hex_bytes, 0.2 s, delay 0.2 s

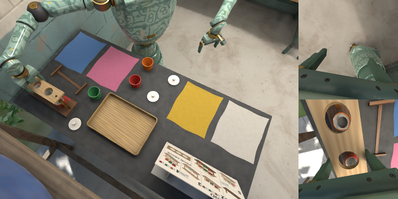R -650 852 453, 1 100 -1, 50 0 87, 79. L 372 949 774, 0 100 0, -93 0 -36, 110. Base. Camera 1035, -2 92 39, 100 2 0

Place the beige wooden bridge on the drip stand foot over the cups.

7FD7FD8017F47FB7FF594800800800800800800000800800800
